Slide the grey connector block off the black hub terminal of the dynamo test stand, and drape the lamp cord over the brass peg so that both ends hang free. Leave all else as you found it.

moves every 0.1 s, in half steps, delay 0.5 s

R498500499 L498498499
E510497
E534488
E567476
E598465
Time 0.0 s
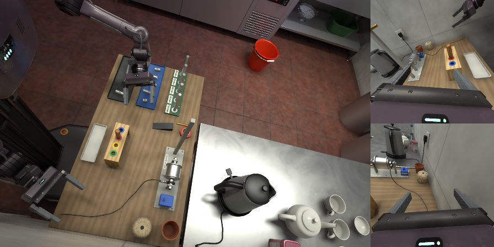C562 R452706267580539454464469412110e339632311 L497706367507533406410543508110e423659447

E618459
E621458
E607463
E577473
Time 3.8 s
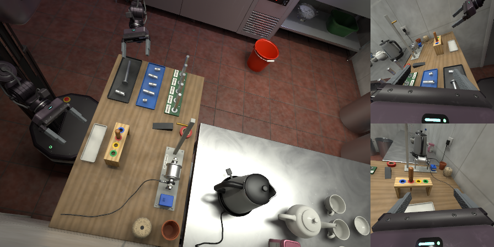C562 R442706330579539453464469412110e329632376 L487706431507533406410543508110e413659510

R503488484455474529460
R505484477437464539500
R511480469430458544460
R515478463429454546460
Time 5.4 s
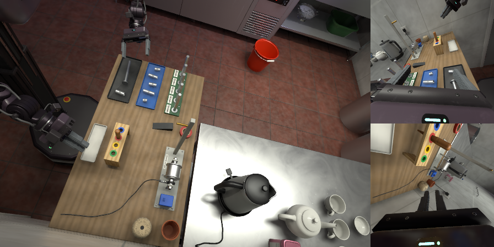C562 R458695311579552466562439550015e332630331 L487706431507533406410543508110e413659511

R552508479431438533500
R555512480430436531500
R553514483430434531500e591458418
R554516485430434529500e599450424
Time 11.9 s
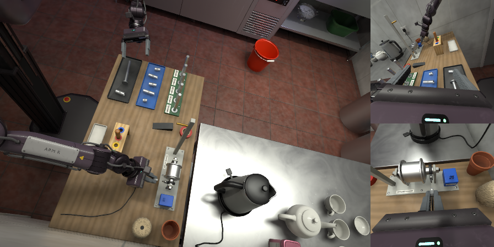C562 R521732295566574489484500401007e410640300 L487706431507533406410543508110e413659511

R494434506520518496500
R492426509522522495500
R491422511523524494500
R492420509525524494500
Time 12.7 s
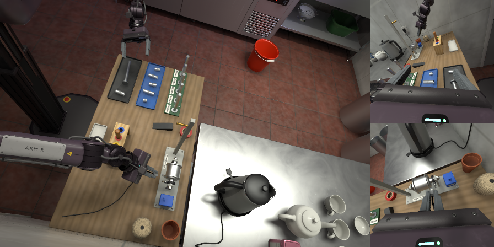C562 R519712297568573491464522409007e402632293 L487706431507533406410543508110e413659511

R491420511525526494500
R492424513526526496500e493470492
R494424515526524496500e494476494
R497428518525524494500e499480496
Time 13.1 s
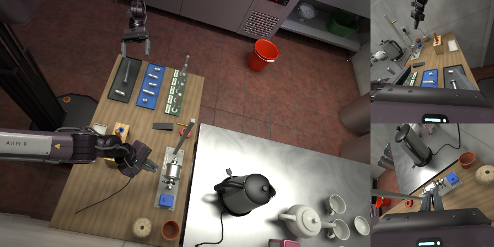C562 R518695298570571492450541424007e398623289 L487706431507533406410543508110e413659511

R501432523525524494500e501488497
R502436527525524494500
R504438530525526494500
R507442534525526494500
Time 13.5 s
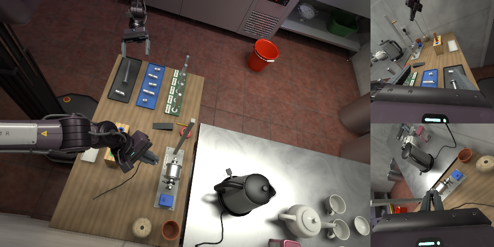C562 R517677301571570492439556444007e395613286 L487706431507533406410543508110e413659511

R509448539525524494500
R512454542525524494500
R515456546525524494500
R515458548523524494500
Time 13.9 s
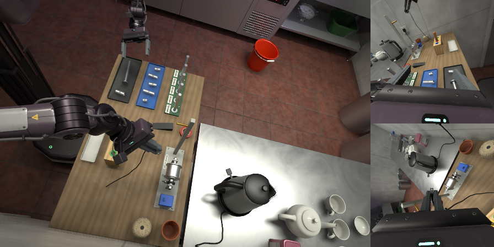C562 R518663305573568492434568469007e395609285 L487706431507533406410543508110e413659511

R515460548523524494500
R515464546523522494500
R513468540522520495500
R511472532516518497500
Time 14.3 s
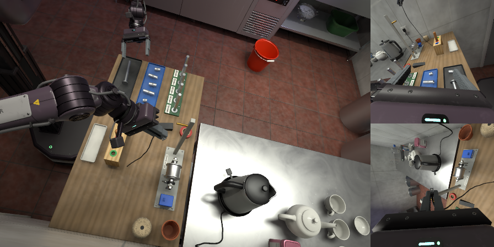C562 R520652314575566491434575496007e399617287 L487706431507533406410543508110e413659511

R507478527512514498500e544504517
R504484520510510499500e527492506
R502488512508506498500e515490501
R500492506
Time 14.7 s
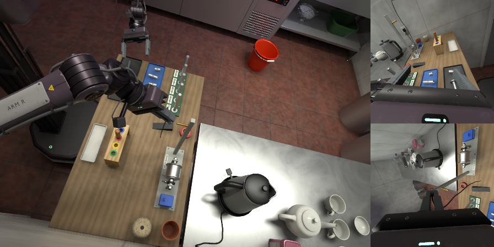C562 R524644324576564490438576521007e411627293 L487706431507533406410543508110e413659511

hold
hold
hold
R510498499
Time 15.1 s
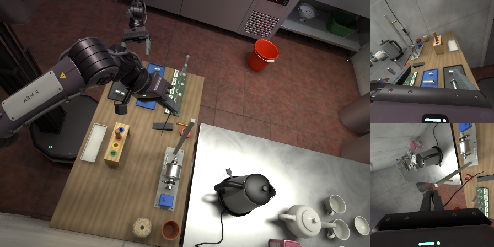C562 R526640329576564488442574534007e420628296 L487706431507533406410543508110e413659511

R523498499
R533500498
R539500496
R541498495500502500500
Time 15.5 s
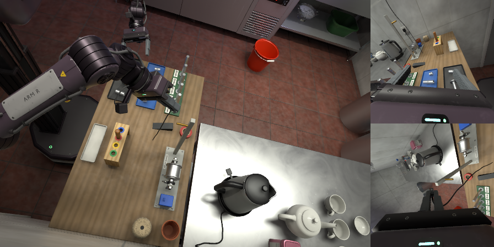C562 R527639329576564489443574535007e420627296 L487706431507533406410543508110e413659511

R538498494
R533502485
R526508470502502499500
R512516454504502499500
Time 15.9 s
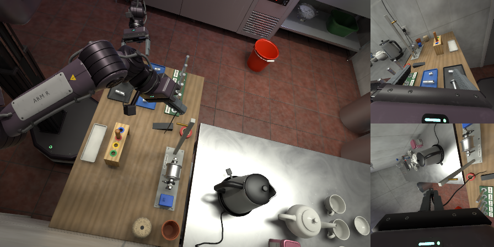C562 R533640329576564489443574535007e423628298 L487706431507533406410543508110e413659511

R498524442506504498500
R493534439508508498500
R492544444511510496500
R491562446516512497500
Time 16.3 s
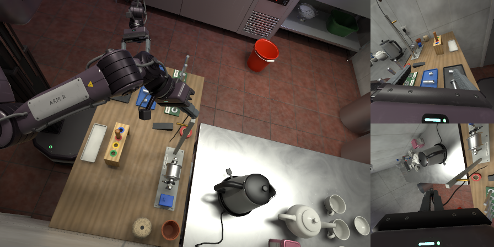C562 R542640326575565488443574535007e429628301 L487706431507533406410543508110e413659511

R490576449518516498500
R490586455520520498500
R488594464524520496500
R487600479524522496500
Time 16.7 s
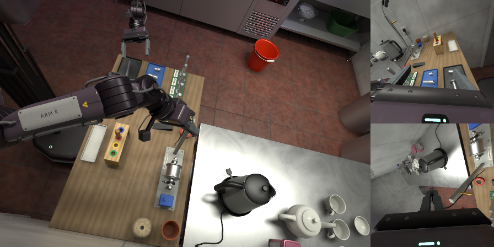C562 R542647313576564488445572542007e423628298 L487706431507533406410543508110e413659511

R488600495525524498500
R488600516525522500500
R490598528526522502500
R488590535522522503500
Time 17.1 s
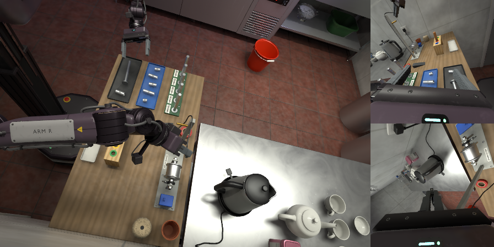C562 R541665302575565488453565559007e415631296 L487706431507533406410543508110e413659511

R489578537520520502500
R490564539519516500500
R488552540517514501500
R488544542515514499500
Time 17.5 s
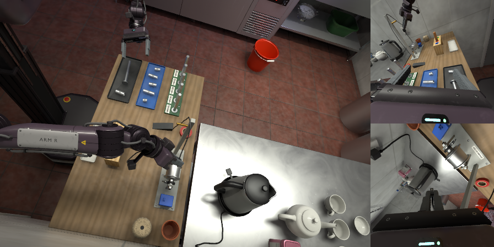C562 R539688302573567489465552578007e411639299 L487706431507533406410543508110e413659511

R487540544513514500500
R488536546513514500500
R489532544513512500500
R488526535511510501500
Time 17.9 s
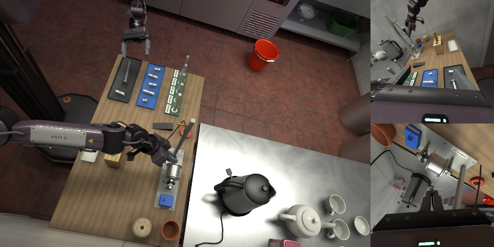C562 R537705310571570489476538589007e411647307 L487706431507533406410543508110e413659511

R491516524506508500500
R495506512
hold
hold
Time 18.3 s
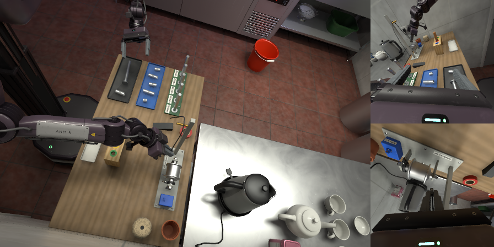C562 R535714320569571489486528595007e410653312 L487706431507533406410543508110e413659511

hold
hold
hold
hold
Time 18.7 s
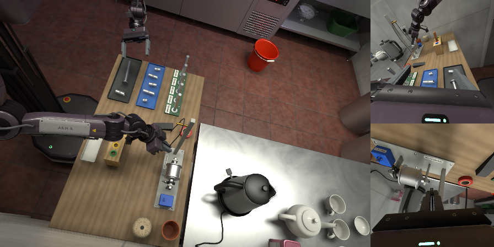C562 R534717324569572489490524597007e409656316 L487706431507533406410543508110e413659511

hold
hold
hold
hold
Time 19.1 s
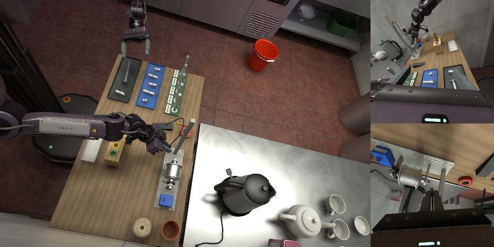C562 R534717324569572489490524597007e409656316 L487706431507533406410543508110e413659511

hold
hold
hold
hold
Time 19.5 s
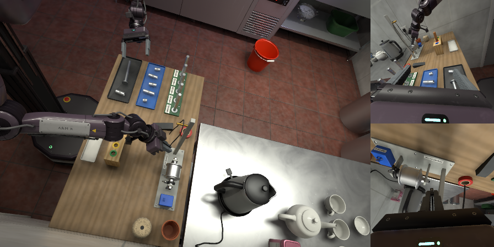C562 R534717324569572489490524597007e409656316 L487706431507533406410543508110e413659511

R498500501500500500540
R498500501500500500540
R498498501500500500540
R498496501500500500540
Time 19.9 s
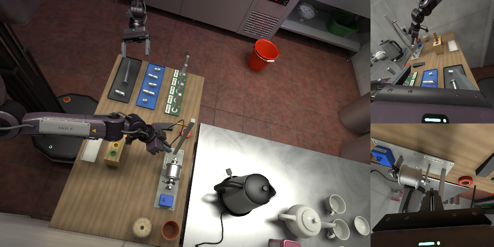C562 R534717324569572489490524597007e409656316 L487706431507533406410543508110e413659511

R498498501500500500540
R497498499500500500530
hold
hold
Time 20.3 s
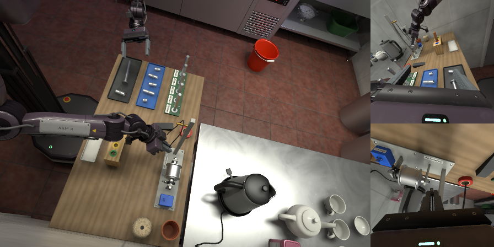C562 R534718324569572489490524597007e409656316 L487706431507533406410543508110e413659511

R496496501
R489490504
R478482505
R467472509
